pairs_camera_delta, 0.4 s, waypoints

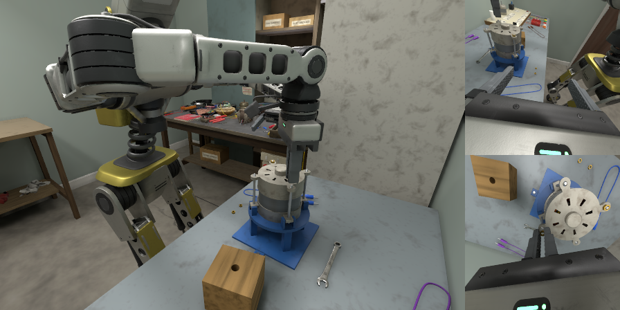R 123 41 467, 2 92 39, -2 -39 92, 9. L 127 -86 785, -55 63 -55, -80 -22 56, 110. Base. Camera 426, -2 -92 -39

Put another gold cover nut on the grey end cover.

R: position x=-2 y=+6 z=+2 rotation rx=+0.0 ry=+0.1 rz=+0.1 grip=-9 | L: position x=+0 y=+0 z=-1 | base forward=-1 left=+0 turn_left=+0.0
